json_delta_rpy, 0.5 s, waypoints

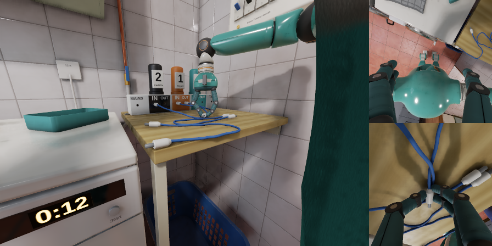R 372 -505 871, -8 9 -99, -92 -39 4, 8, tips 0 -15 145, 12 9 147, -12 10 146. L 304 -5 1259, 0 0 -100, 0 -100 0, 126, tips 0 75 145, 12 -74 147, -12 -74 147. Base. Camera 150 -75 948, 58 -78 -24, -80 -60 0

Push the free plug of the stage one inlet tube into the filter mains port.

{"right": {"position": {"x": 19.4, "y": 34.1, "z": 23.7}, "rotation": {"roll": 0.0, "pitch": 0.0, "yaw": 20.0}, "grip": 0.00, "thumb": {"thumb_x": 0.0, "thumb_y": 27.7, "thumb_z": -15.4}, "index": {"index_x": 0.0, "index_y": -24.5, "index_z": -13.6}, "middle": {"middle_x": 0.0, "middle_y": -21.5, "middle_z": -10.9}}, "left": {"position": {"x": 0.1, "y": -0.1, "z": 0.0}}}
